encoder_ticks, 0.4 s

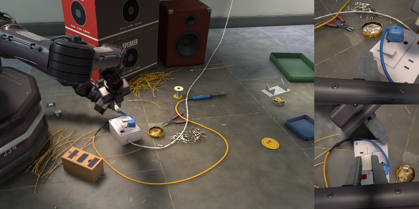R joints 59 95 -81 119 -49 -2 46, 394 -359 150, 28 23 -93, 89 -44 16, 17. L joints 49 -14 -98 45 -3 2 44, 466 -342 68, 26 -86 -44, -96 -19 -19, 0. Torso joints 11. Camera -326 -1000 798, 71 44 -56, 54 -84 3
2721,3127,1124,3403,1493,2028,2569,17,2605,1889,935,2562,2009,2073,2544,0,11

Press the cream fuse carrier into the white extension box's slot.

2668,3098,1077,3385,1595,1980,2547,0,2603,1886,933,2555,2004,2070,2544,0,11
